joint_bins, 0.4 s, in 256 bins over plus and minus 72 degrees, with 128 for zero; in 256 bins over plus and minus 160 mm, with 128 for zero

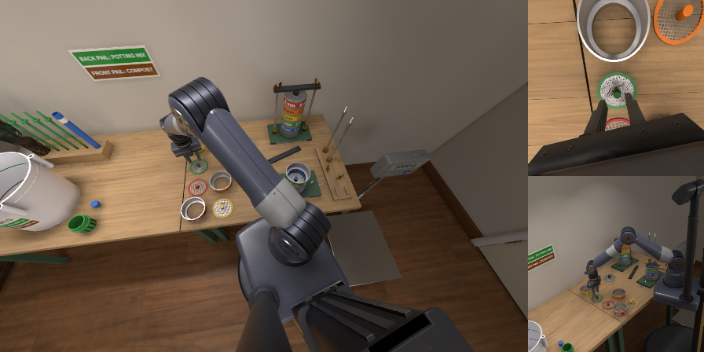R joints -26 62 62 0 56 27, 571 250 864, 0 0 -100, -2 -100 0, 34. Torso joints 547. Base. Head -23 61. Camera 2 129 1555, 45 -19 -87, -38 -92 0

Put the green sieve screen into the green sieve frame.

128 135 129 129 120 127 18 128 128 128 128 128 128
